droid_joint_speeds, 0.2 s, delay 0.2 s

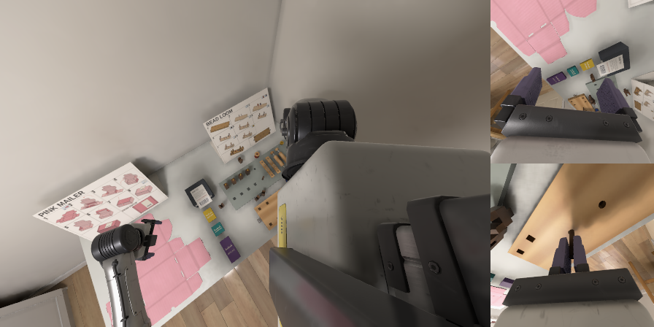R joints -10 44 -90 106 -12 -63 2, -42 -197 73, 0 0 -100, -100 -6 0, 9. L joints 51 13 -69 87 51 -97 65, 498 4 328, 0 0 -100, 0 -100 0, 94. Torso joints 731. Base. Head -86 69. Camera 164 -56 974, 3 -36 -93, -100 -7 0

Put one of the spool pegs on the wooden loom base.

[0.01, 0.01, 0.01, 0.02, 0.02, -0.01, -0.01, 1.00, 0.00, 0.00, 0.00, 0.00, 0.00, 0.00, 0.00, 0.00, 0.000, 0.000, 0.000, 0.00, 0.00, 0.00]
